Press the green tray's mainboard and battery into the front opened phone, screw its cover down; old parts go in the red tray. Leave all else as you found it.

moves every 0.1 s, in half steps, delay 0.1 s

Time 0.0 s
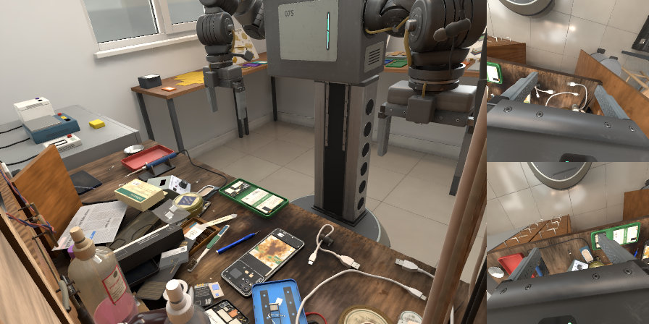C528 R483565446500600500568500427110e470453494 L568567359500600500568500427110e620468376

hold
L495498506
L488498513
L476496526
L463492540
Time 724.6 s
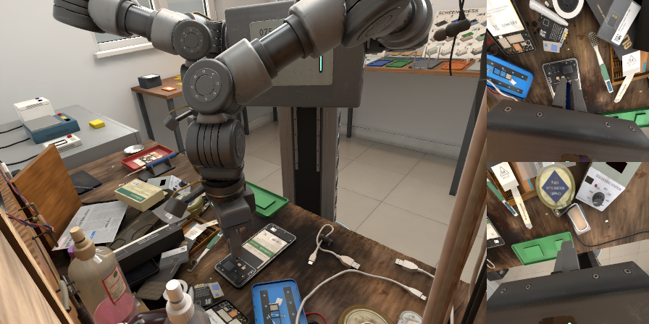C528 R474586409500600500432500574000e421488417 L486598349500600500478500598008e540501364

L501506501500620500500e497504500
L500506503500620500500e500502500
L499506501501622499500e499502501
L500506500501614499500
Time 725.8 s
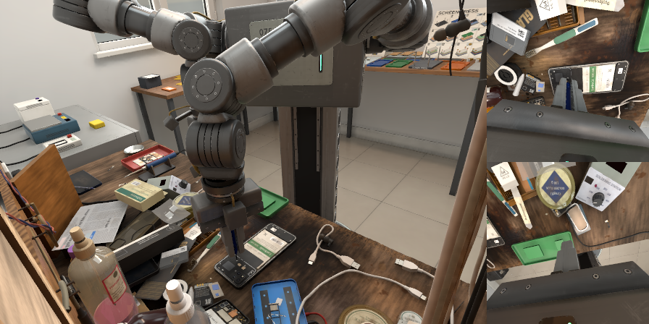C528 R474586409500600500432500574000e421488417 L486598349500600500591500541008e540500364

L500496503500410500500
L501498501500388500500
L500500500500382500500
L500500500500382500500
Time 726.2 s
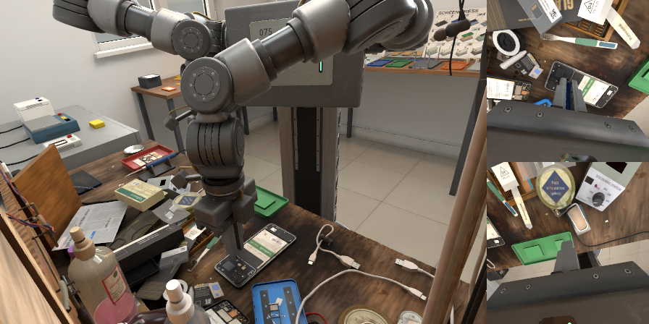C528 R474586409500600500432500574000e421488417 L486598349500600500550500587008e541504362

L500500500500382500500
L500500500500382500500e504512496
L501500501500382500500e501502499
L500500500500384500500e500500500
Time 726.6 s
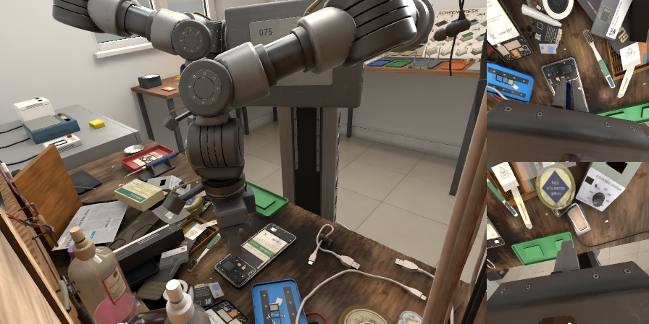C528 R474586409500600500432500574000e421488417 L486598349500600500459500591008e543508360

L500500500500382500500e501504499
L500500500500382500500e500500500
L500498500500380500500e500498500
L500500500500382500500e500500500
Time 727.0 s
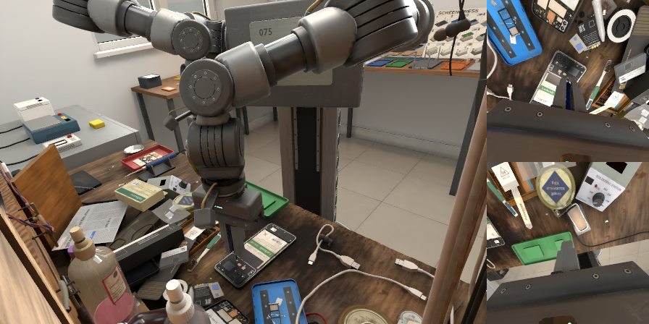C528 R474586409500600500432500574000e421488417 L486598349500600500408500540008e543509360

L500500500500382500500e500500500
L500500500500382500500e499496501
L500500500500382500500e499496501
L501500501500382500500e500500500
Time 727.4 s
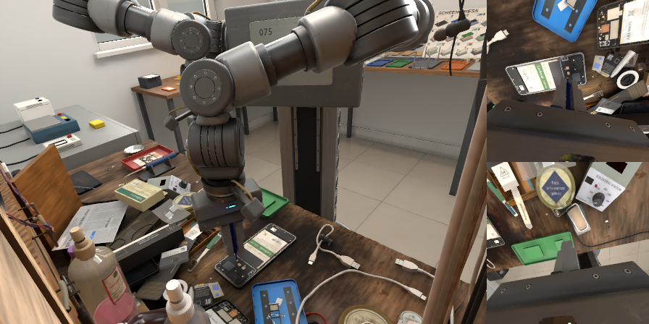C528 R474586409500600500432500574000e421488417 L486598349500600500414500449008e543508360

L501500501500380500500e500500500
L500500500500382500500e500502500
L500498500500382500500e500500500
L500500500500382500500e499498501
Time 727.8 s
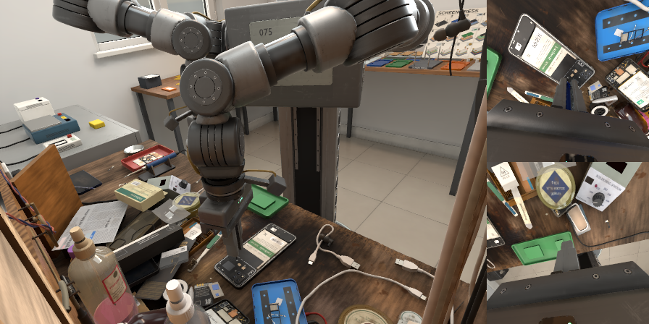C528 R474586409500600500432500574000e421488417 L486598349500600499471499404008e543508360

L500500500500382500500e500500500
L500500500500380500500e500502500
L500500500501388501500
L500502500501430501500
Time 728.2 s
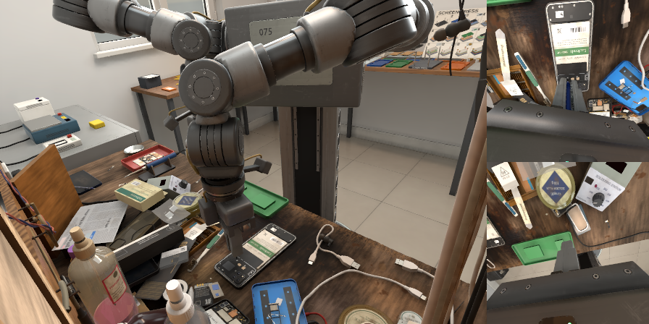C528 R474586409500600500432500574000e421488417 L486598349500600499552499415008e543509360

L500506500500472500500
hold
hold
hold
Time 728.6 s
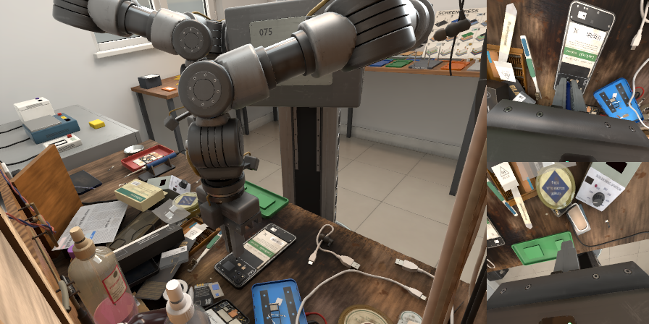C528 R474586409500600500432500574000e421488417 L486598349500600499569499428008e543511360

hold
L501504501500508500500
L501504501500516500500
L500506500501522499500
L500506500501530499500
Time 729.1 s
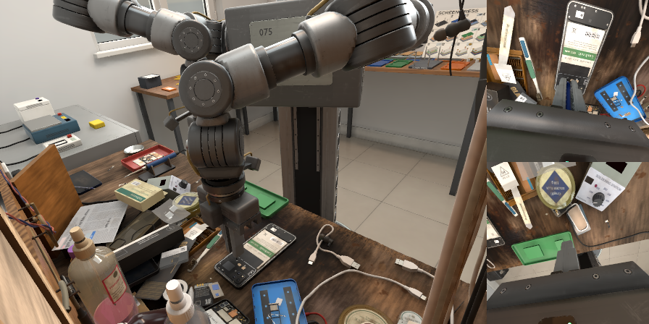C528 R474586409500600500432500574000e421488417 L486598349500600499564499423008e543510360

L501506501500558500500e496484504
L501506501500590500500
L500506500500610500500
L500506500501614499500
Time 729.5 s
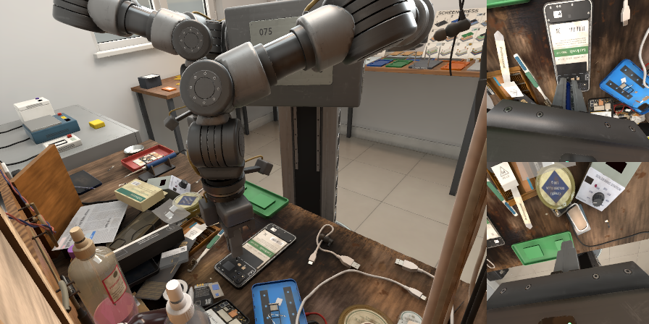C528 R474586409500600500432500574000e421488417 L486598349500600499532499405008e542507361

L500506500501614499500e492474512
L500506500500614500500
L501506501500614500500
L501506501500612500500e497496503
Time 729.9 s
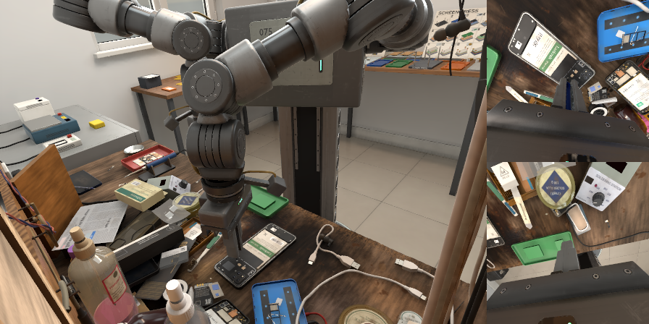C528 R474586409500600500432500574000e421488417 L486598349500600500455500411008e541502363

L501506501500614500500e499506499
L501506501500614500500e500508497
L501506501500612500500e499506499
L500506500500606500500
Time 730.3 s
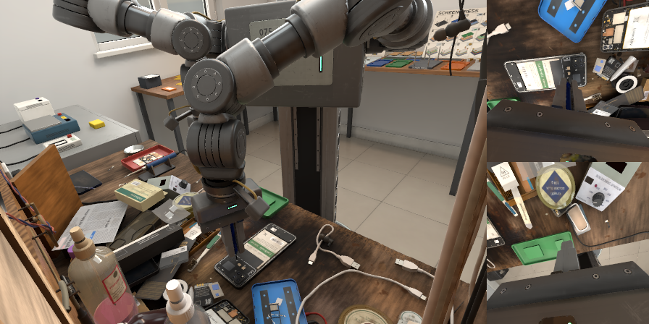C528 R474586409500600500432500574000e421488417 L486598349500600500405500469008e541501363

L500506500501568499500e500504500
L501506501501530499500
hold
L501506501500502500500
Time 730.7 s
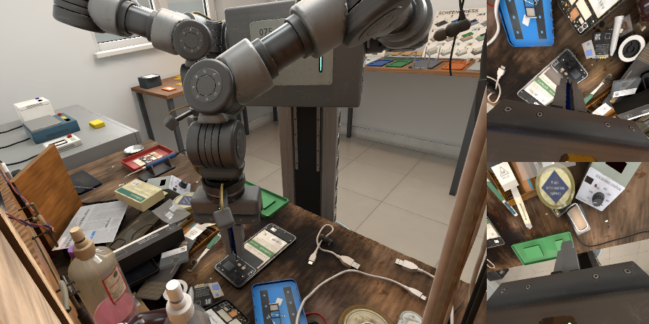C528 R474586409500600500432500574000e421488417 L486598349500600500402500519008e541501363

hold
hold
L500506500501548499500e500504500
L500506500501594499500e497508500
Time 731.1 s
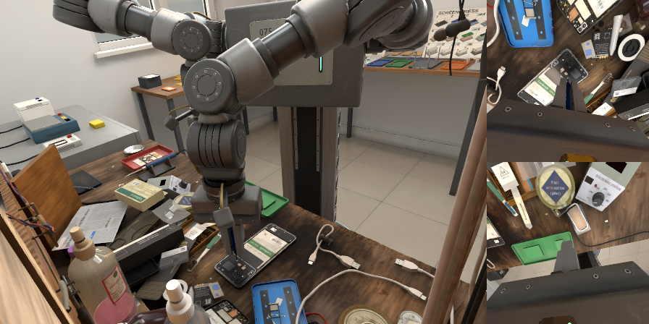C528 R474586409500600500432500574000e421488417 L486598349500600500402500519008e541501363

L501506501500618500500
L501506501500620500500e499498501
L501506501500622500500e499508499
L500506500501622499500e499510499
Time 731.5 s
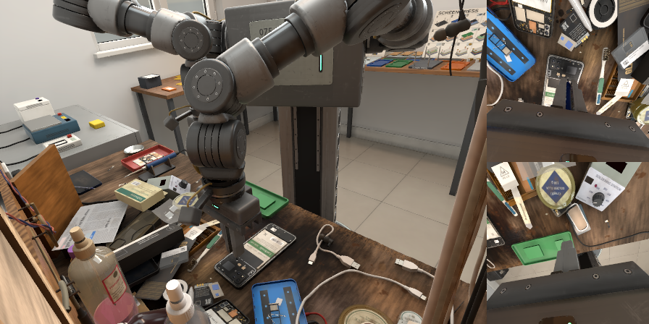C528 R474586409500600500432500574000e421488417 L486598349500600500448500585008e540501363

L500506500500622500500e501504499
L501506501500620500500e497504500
L501506501500620500500e500500500
L500506500501620499500e499502501
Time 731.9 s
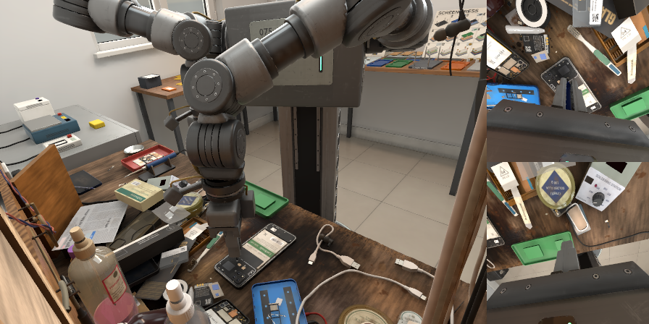C528 R474586409500600500432500574000e421488417 L486598349500600500520500598008e541501363

L500506500501620499500e496506502
L500506500501614499500
L501506501500574500500
L501506501500530500500
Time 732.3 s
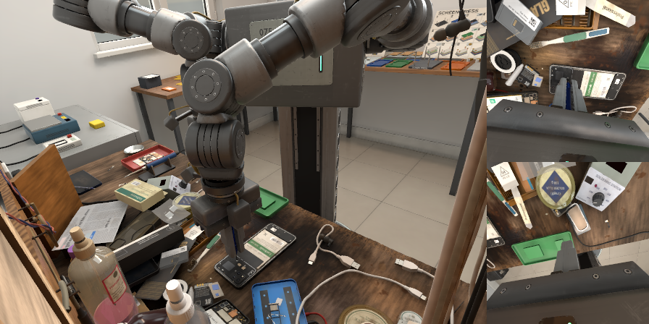C528 R474586409500600500432500574000e421488417 L486598349500600500585500552008e540500364

hold
hold
hold
L501502501
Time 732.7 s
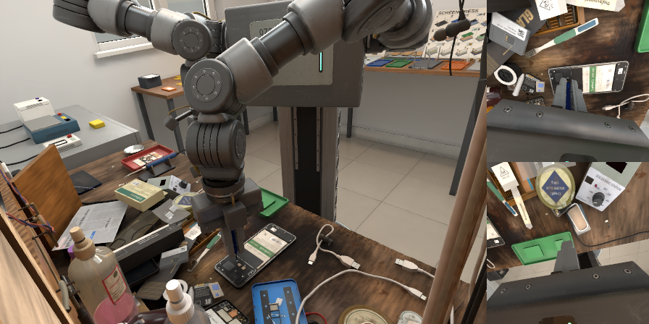C528 R474586409500600500432500574000e421488417 L486598349500600500591500541008e540499364

L501498501500494500500
L500496500500454500500
L500496500500410500500
L500498500500386500500
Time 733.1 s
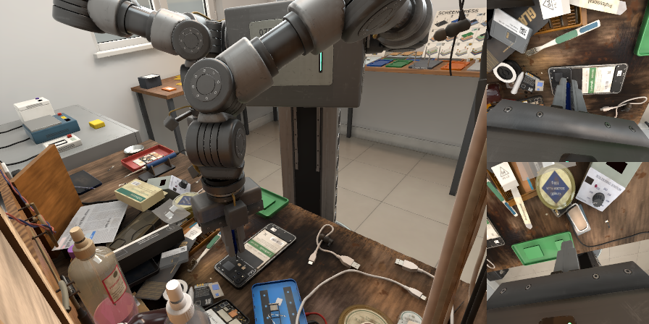C528 R474586409500600500432500574000e421488417 L486598349500600500586500551008e540500364

L501500501500382500500
L500500500500384500500
L500500500500382500500
L500500500500382500500e503522494
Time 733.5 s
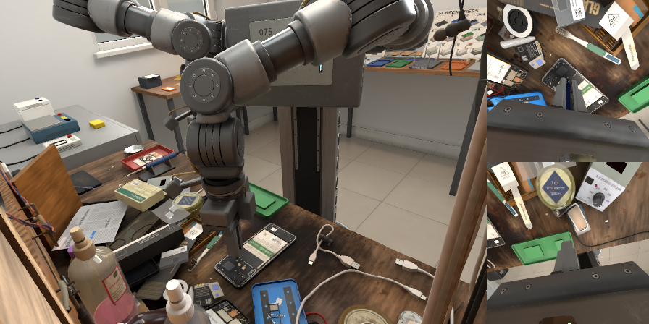C528 R474586409500600500432500574000e421488417 L486598349500600500510500599008e542507361

L500500500500382500500e503508497
L500500503500382500500e501504499
L500500503500382500500e500500500
L500500500500382500500e500498500
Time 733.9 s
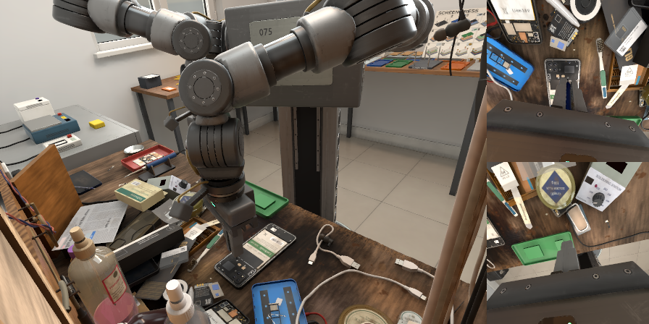C528 R474586409500600500432500574000e421488417 L486598349500600500441500581008e543509360

L500500500500382500500e500500500
L500500500500382500500e500500500
L500500500500382500500e499496501
L500498500500382500500
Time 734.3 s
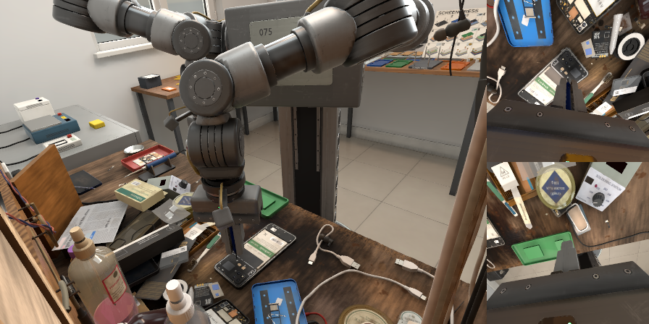C528 R474586409500600500432500574000e421488417 L486598349500600500400500509008e543509360

L501500501500382500500e501504499
L501500499500382500500e499496501
L500500500500380500500e499496501
L499500501500382500500e500500500
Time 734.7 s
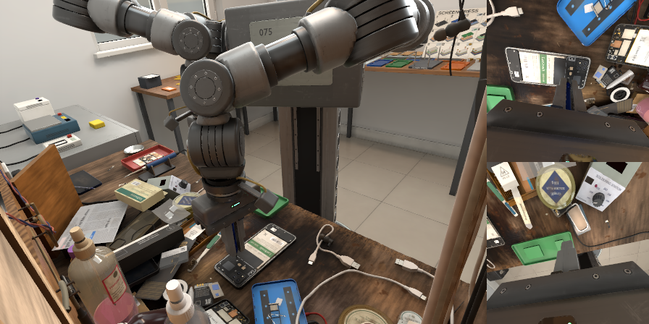C528 R474586409500600500432500574000e421488417 L486598349500600500427500432008e543508360

L500500500500382500500e500500500
L501498499500382500500e500500500
L500500500500382500500e499498501
L500500500500382500500e499498501
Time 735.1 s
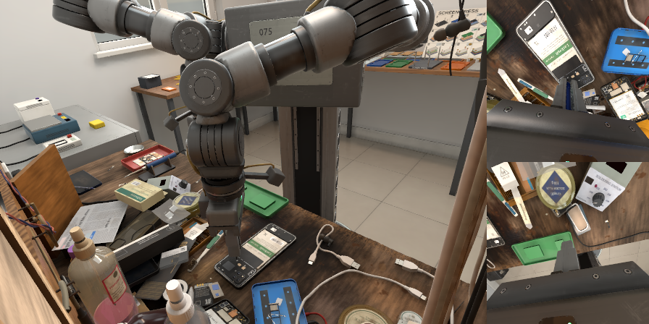C528 R474586409500600500432500574000e421488417 L486598349500600500512500401008e543509360

L500500500500388500500
L501502501500428500500
L501506501
L500504500
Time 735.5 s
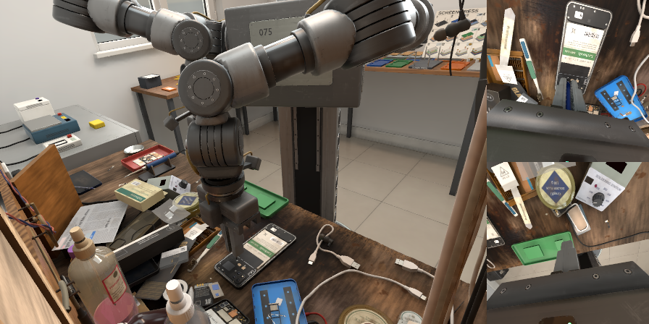C528 R474586409500600500432500574000e421488417 L486598349500600499568499426008e543510360

hold
L500502500500500500500
hold
hold
L500500500
